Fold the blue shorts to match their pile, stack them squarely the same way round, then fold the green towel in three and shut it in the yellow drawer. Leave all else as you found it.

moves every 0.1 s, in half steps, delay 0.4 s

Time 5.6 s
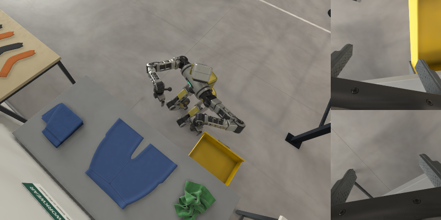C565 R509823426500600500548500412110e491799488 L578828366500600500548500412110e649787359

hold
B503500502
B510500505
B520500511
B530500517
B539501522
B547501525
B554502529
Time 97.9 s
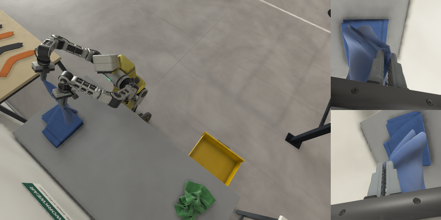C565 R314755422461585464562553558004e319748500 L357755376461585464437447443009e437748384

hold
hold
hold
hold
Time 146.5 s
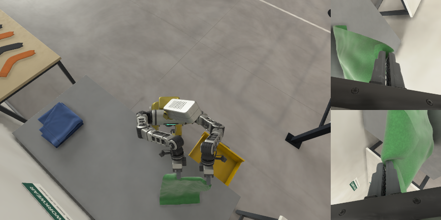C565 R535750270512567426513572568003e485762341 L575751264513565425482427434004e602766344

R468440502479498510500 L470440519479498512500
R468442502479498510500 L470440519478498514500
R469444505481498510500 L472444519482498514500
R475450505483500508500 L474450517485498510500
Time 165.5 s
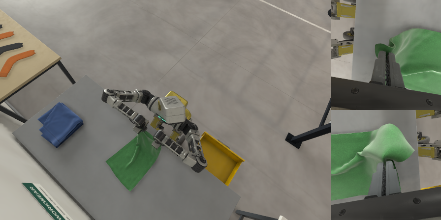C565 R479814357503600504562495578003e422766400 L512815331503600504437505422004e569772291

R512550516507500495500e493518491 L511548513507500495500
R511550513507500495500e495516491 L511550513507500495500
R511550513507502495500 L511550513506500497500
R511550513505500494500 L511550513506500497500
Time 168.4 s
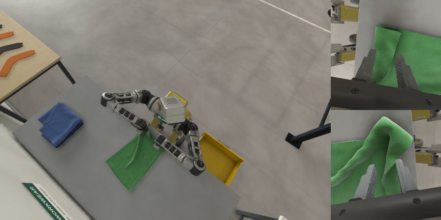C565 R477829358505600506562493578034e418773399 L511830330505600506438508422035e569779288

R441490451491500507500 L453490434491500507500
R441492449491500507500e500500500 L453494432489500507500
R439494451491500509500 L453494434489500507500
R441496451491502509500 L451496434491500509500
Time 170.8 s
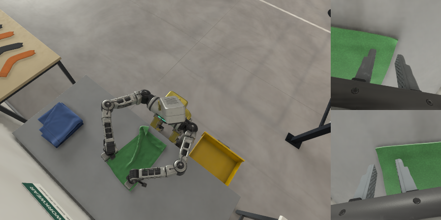C565 R418842308478595479568531566034e416786390 L462842263481595476441469426035e544792288

B512500500
B519500500
B517500500
hold
hold
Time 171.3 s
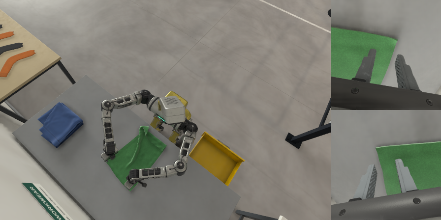C565 R417841307478595478568531566034e415786389 L461842262481595476441469426035e542792286

hold
hold
hold
hold
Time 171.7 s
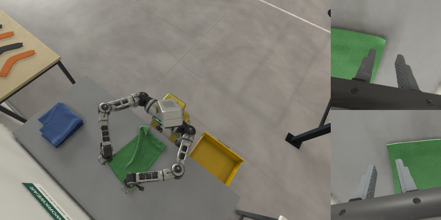C565 R414842303478595479568531566034e413786385 L458842258481595476441469426035e540792283

R502504500502500496500 L500502502504500498500
R502508502507502493500 L500506502507502495500
R504512502511502489500 L502512504511502489500
R506516503514502485500 L503516506516502488500
R506518503514504483500 L501518506518502486500
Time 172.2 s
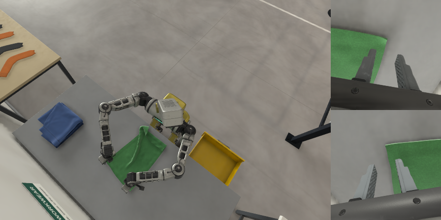C565 R414842303478595479568531566034e413787385 L458842258481595476440470426035e540792283

R504520504514504483500 L501520506518502486500
R504520504516504484500 L501520506518502486500
R506522505514504483500 L504522504516502486500
R504524502509502489500 L502524502511502491500
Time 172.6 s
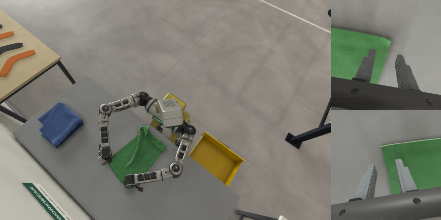C565 R415845304487598488572518567034e414789381 L459845259489598486437482424035e534794285

R500528500505500494500 L502526502504502496500
R500522500502500498500 L502522500502500498500
R500516500 L500516498
R500508500
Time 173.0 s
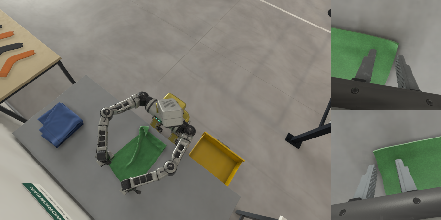C565 R416849304499600498575502566034e416794377 L459850260499600498435498424035e526798288

hold
hold
R500504500 L500504500
R500506500 L500508500
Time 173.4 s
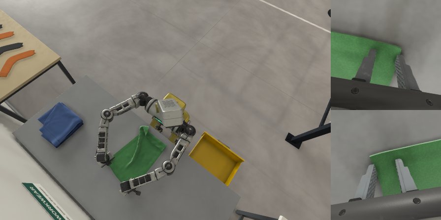C565 R416854304500600500575500566034e416796377 L459854260500600500435500424035e526800288

R500508500 L500512500
L500512500
hold
L500510500
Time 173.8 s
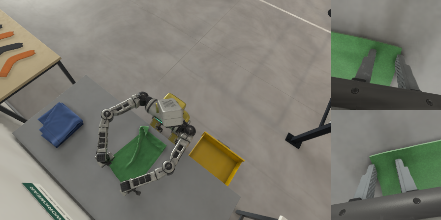C565 R416854304500600500575500566034e416796377 L459854260500600500435500424034e526800288

R500508500
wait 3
R500508500500500500490 L500510500500500500490
R500508500500500500490 L500510500500500500490
R498508500502500500490 L500510500500500500490
R498508500502500500490 L500510498500500498490
R498508500500500500492 L498510498500500498490
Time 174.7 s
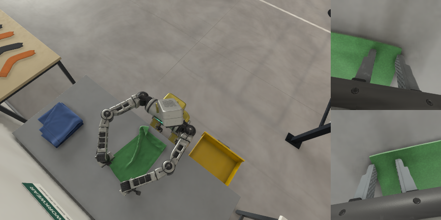C565 R416854304500600499575500566025e416796377 L459854260500600500435500424028e526800288

R498508500500500500492 L500510498500500500491
R498508500500500500495 L500510500500500500494
R498508500502500500495 L500510500500500500494
R498508500502500500495 L500510500500500500495
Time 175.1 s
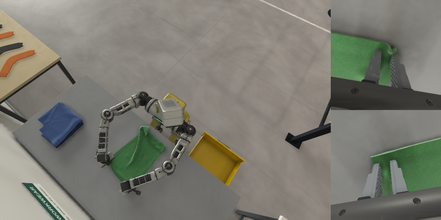C565 R416854304500600500575500566010e416796377 L459854260500600500435500424013e525800288

L500510498500500500495
L500510498502500498495
hold
hold
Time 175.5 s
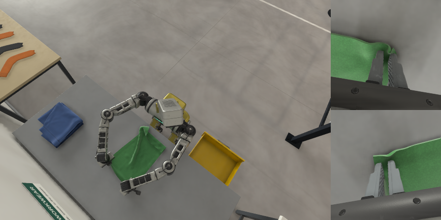C565 R416854304500600500575500566010e416796376 L459854260499600499435499424010e526800288

hold
hold
hold
R496498498498498502500 L500500500496500502500
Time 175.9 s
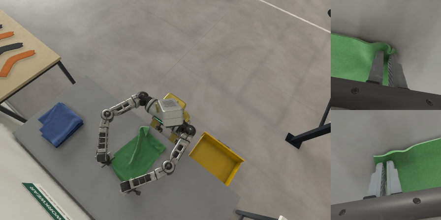C565 R416854304500600500575500566005e416796376 L459854260500600500435500424010e525800288

R494488497495498506500 L500488500493498505500
R493472495491496507490 L500474498491498507500
R491460493489494509500 L502462498489498509500
R489454491488492513500 L500454500487498511500
R489450491488490513500 L500450500487496511500
R489446491488492513500 L500446498485496510500
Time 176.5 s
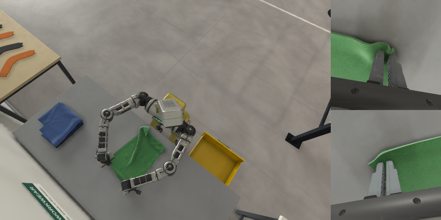C565 R415851304497600496573505568004e415794378 L459851260497600496436495424008e529798287

R491446491486494513500e500468514 L498448498485498510500e525468497
R493448491486496513500 L498448496487500511500e522468499
R493448493489496511500 L498448498489500511500
R491448493489498511500 L498448498489500511500
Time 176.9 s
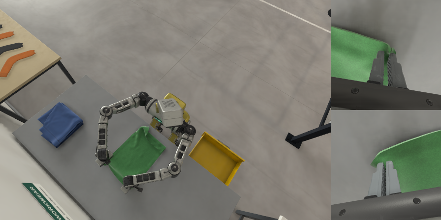C565 R413840302488598487568518571003e415789381 L459840260489598485438482423008e535793284

R491448493489498511500 L496448496487500509500
R493446491487498511500 L496446496487500509490
R493446491487498511500 L498448496487500509500
R493448493489498511500 L498446496487500511500
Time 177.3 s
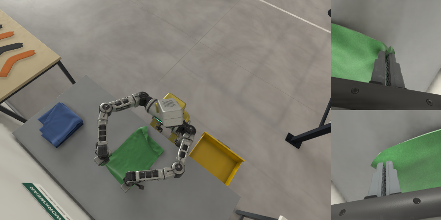C565 R411829300480595477564530571003e415783384 L459829260481595476441469426004e540787284

R493446493489498511500 L496446496489500511500e513476506
R493446493489498511500 L496446496489500509500e511472509
R495446493487498511500 L496446496487500509500
R494446495487498511500e505476513 L496446496487500511500
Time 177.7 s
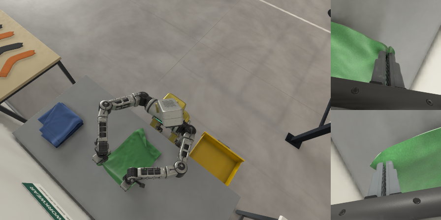C565 R410817298473591468560541569003e415779386 L458817259474591467443458429004e543782285

R494446495489498511500e507474513 L496448496487500511500
R496450496489498509500 L496450496489500509500
R496458496491498509500 L496456496489500507500
R496466496493498507500 L496464496491500507500
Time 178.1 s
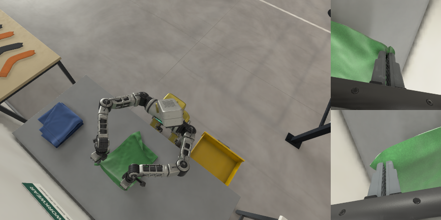C565 R409805297467585460555552565003e416774388 L457805258468585459447448434004e545777286

R498474498493498505500 L498474498493500505500
R498484498 L500486498
hold
R500500500
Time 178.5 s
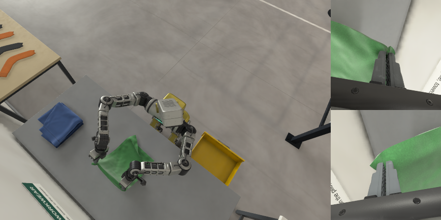C565 R408795296462580453550560562003e417771390 L456795257462579452450439438004e546773288

hold
hold
hold
R503492506 L506492505
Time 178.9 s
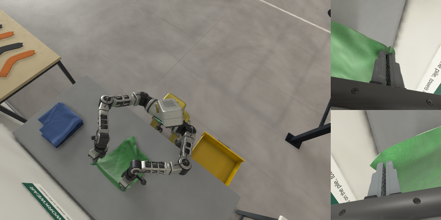C565 R408793295462579452549561562003e417771390 L456794257462579452450438439004e546773288

R509482513498500502500 L511482511498498502500
R516472520 L516470518
R520466522498500504500 L518466522498500502500
R521460527498502504500 L521460527496500502500
R525456531496502504500 L525456529496500504500
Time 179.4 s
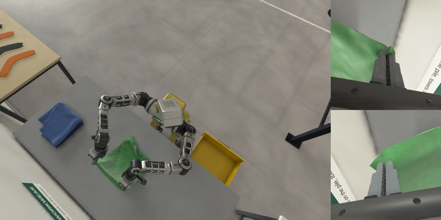C565 R409792297462579451549562561003e417770391 L458792258461578451451438439004e547772288

R526456533e507476525 L527456531
R527458531498500502500e509476525 L525458531498500502500
R525458531498500504500 L527458531496498504500
R524458533496500504500 L526456533496498504500e522474515
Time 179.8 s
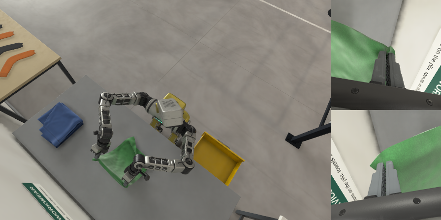C565 R414783303459576450548564559003e418766395 L462783264460576449452435441004e551768289

R526458533496500504500 L526458533496500502500
R528460533 L526460533496500502500
R528460533498500504500 L526460533498500504500
R528460535496500504500 L528460533498500504500
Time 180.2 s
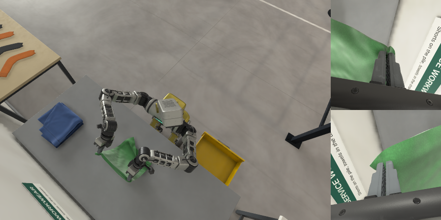C565 R419774310458574448547567558003e420761401 L468774271458574447454433442004e556764291

R528462535 L528460535496500502500
R528462535498500502500 L528462535496500502500
R528462535498500504500e516480522 L528464537498500502500
R528462537e515480524 L528464535498500502500
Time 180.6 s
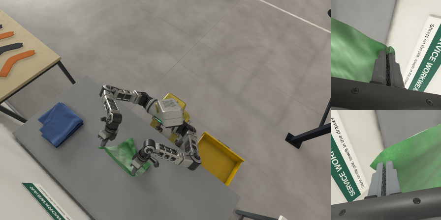C565 R426765317456572446545570556003e421758405 L474765279457572446456430444004e560760294

R528464537498500502500e514482520 L528462537498500502500
R528464535496500502500 L528464537498500502500
R530466538 L530466538498500502500
R530466538498500502500 L530466538498500502500e518480522
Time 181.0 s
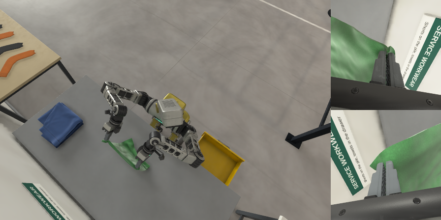C565 R432757325455570445544571555003e424754409 L480757287456570444456429445004e563756297

R528470535498500504500 L528470535496498502500
R527474531 L525474531
R521478525498500502500 L519480524498500502500
R514484518 L516484518
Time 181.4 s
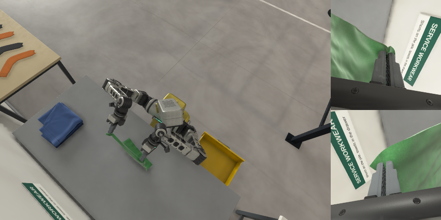C565 R438749333454568443543573553003e427751413 L486749295454568443457427446004e566752301

R507492509 L509492511
R502498502
hold
hold
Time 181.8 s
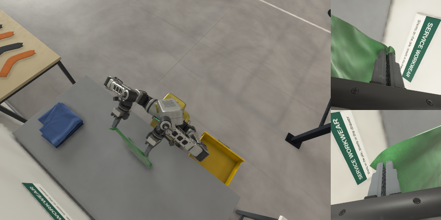C565 R443744339453567442542574552003e430748415 L491744301454567442458426448004e568749304

hold
hold
hold
hold
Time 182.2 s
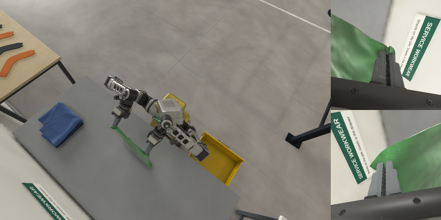C565 R443744339453567442542574552003e430748415 L492744301454567442458426447004e568749304

hold
hold
hold
hold
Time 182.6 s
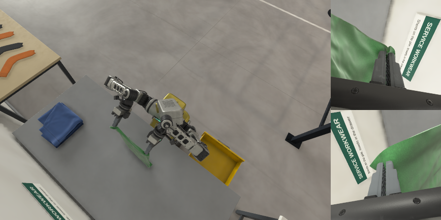C565 R443744339453567442542574552003e430748415 L491744301454567442458426447004e568749304

hold
hold
hold
hold
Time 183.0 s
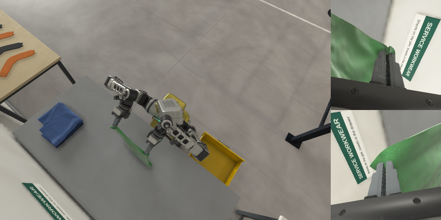C565 R443744339453567442542574552003e430748415 L491744301454567442458426447004e568749304

hold
hold
hold
hold
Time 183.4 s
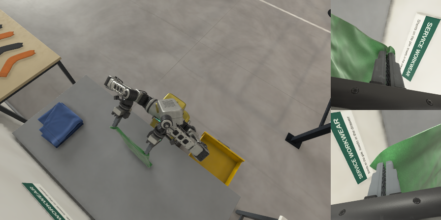C565 R443744339453567442542574552003e430748415 L491744301454567442458426447004e568749304

hold
hold
L498500498
R495504493 L495504491
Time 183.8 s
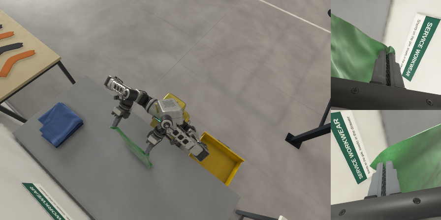C565 R443744339453567442542574552003e430748415 L491744301454567442458426447004e568749304

R487510486 L488508484
R480514478 L483514476
R477516471e493506493 L477518471
R474522467500500500500 L476520467500500500500
R472524465500500498500 L472522465
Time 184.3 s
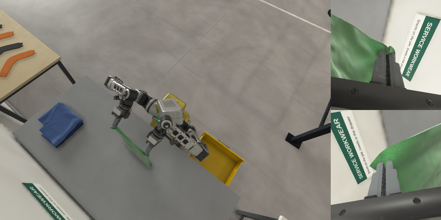C565 R443744338453567442542574552003e429749415 L491744300454567442458426448004e567750304

R470524464 L470526462502500500500
R470524464 L470526462e489512489
R472526465500500500500 L472524463500500500500e491510489
R472526465 L474526465e487512486
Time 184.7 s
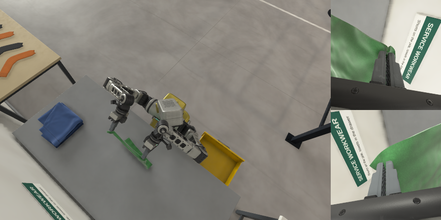C565 R437749332454567443542574553003e427751412 L486749293454567442458426447004e565753300

R472528465502500500500 L474528465500500498500e487514486
R472528465 L472528463
R472528467 L472526465502500500500
R472530467500500498500 L474528465
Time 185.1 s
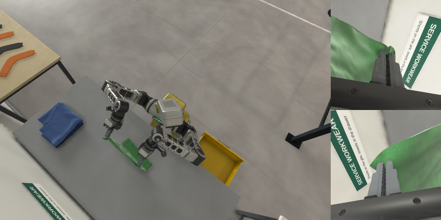C565 R431754324454568443543573553003e424754408 L479754285454568443458427447004e562755298

R474530467 L474530465500500500500
R474530467 L474530467
R474532467502500500500e498510484 L474532467500500498500
R474532467502500498500 L474532467502500498500
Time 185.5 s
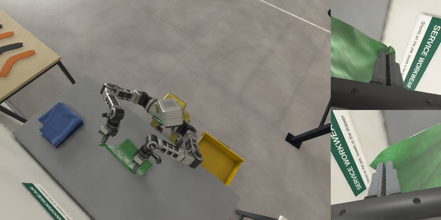C565 R425761316455569444543572554003e422757404 L473760277455569444457428446004e559759295

R475532469 L476532467
R473534469502500498500 L475534469502500498500
R475534469 L475534469e485512494
R475534469 L476536467e485512494
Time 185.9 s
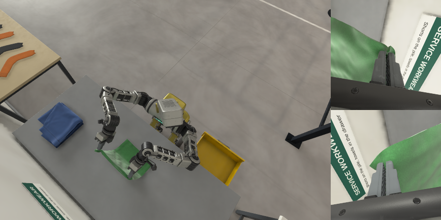C565 R419768309455570444544571555003e421760400 L467767270456570444456429445004e554763292

R475534471500500498500 L477536469502500500500
R475538471502500498500 L477536469502500498500
R475538469502500498500 L477536469
R477536471 L477536471500500498500
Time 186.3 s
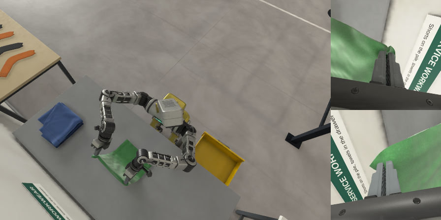C565 R413776301456571445545570556003e420764396 L461776262456571445456430444004e551766291

R477536471502500498500 L477538471502500498500
R477538471 L477538471
R477538471502500500500 L477538471502500498500
R477538471502500500500e504514478 L477538471
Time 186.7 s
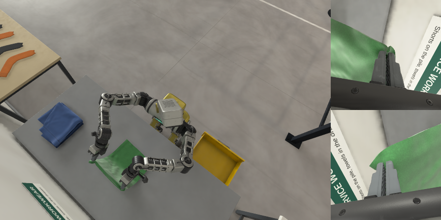C565 R408783295458573446546568557003e419768391 L456783256457573446455431443004e546770289

R477538471502500498500e504514478 L477536471
R477536471e503520476 L477536469500500500500
R477538473500500498500e503520474 L477538471502500498500
R477540471502500498500 L477540473
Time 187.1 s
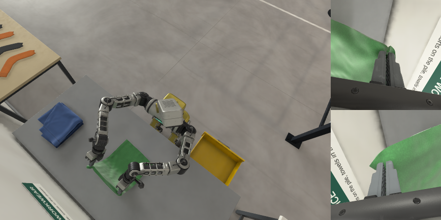C565 R403792289458574448546567558003e419772386 L451791250458574448454433442004e541775288

R479540473 L481540474502500498500
R482544478502500498500 L483544476
R486546482 L484546480
R490548485 L488550484
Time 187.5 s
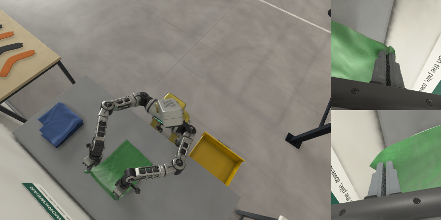C565 R398800282459575449547566559003e420777380 L446800244459575449453434441004e535779289

R491550489 L491550489e493518495
R493552493 L495550493e497516494
R496552498498500502500 L498550500e507518491
R504550504 L504550502498500502500
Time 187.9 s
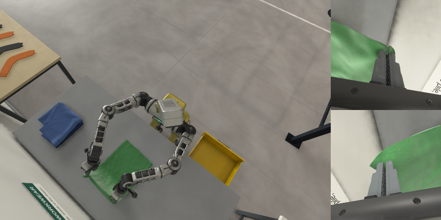C565 R394810278460577450548564560003e420782376 L442810239459576449453435441004e531785288

R512544516496500504500 L513544514496500504500
R519538524496500504500 L519540524496500504500
R523534531496500504500e478502534 L525534529496500504500
R525532531496500504500e482496534 L527532531496500504500
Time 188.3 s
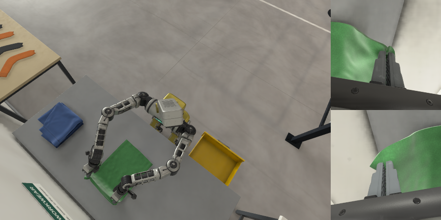C565 R393822276459576449547565559003e418787377 L441821238459576449453434441004e533789286

R525532531496500504500 L525532531496500504500
R525534531496500504500 L525534531496500504500
R523536531496500504500 L523536529496500504500
R523536529496500504500 L523536529496500504500e525506493
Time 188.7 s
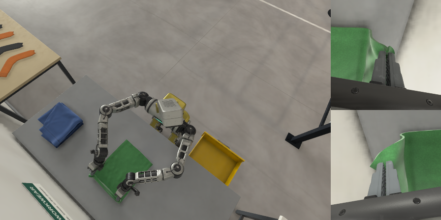C565 R398831283457572446545569556003e413788384 L446830244456572446455430444004e542791282

R523536529496500504500 L523536529496500504500
R523536529496500504500 L523534529496500504500
R519532526496500504500 L521534527496500504500
R517528524496500504500 L520530522496498504500
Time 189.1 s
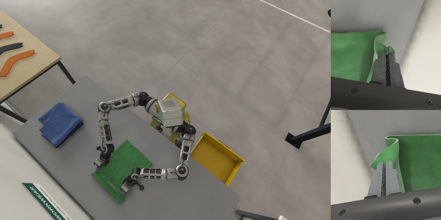C565 R403838289455569443543573554003e410790390 L451838250454569443457427447003e548793280

R516524520 L516524518496498504500
R513518514498500502500 L511516513
R505508509 L505508509
hold
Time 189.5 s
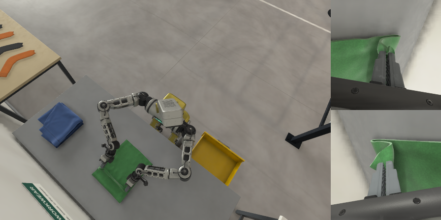C565 R408845295453565441541576551003e407793393 L456845256452565441460424449003e552797279

R500500500 L500500500
hold
hold
hold
